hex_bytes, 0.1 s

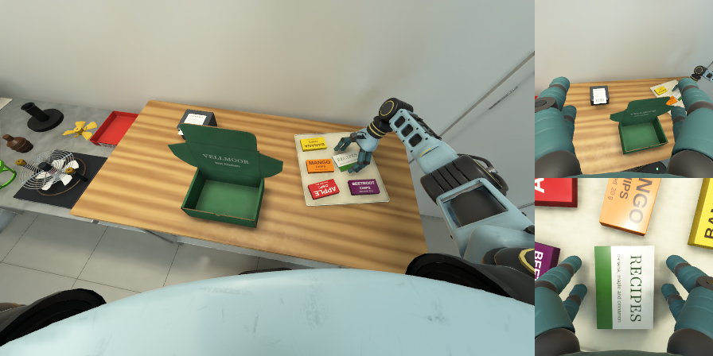R 309 617 437, -36 93 -13, -32 1 95, 90, tips 19 -53 131, 19 53 131, -19 53 131, -19 -53 131. L -348 85 217, 40 39 83, 92 -13 -38, 112, tips 19 66 131, 19 -66 131, -19 -66 131, -19 66 131. Base. Head -5 60. Camera 647, 0 87 49, 100 0 0

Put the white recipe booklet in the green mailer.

800800800800800800301800800800800800800800800800800800800800800800800800800000800800800800800800800800800800800800800800800800800
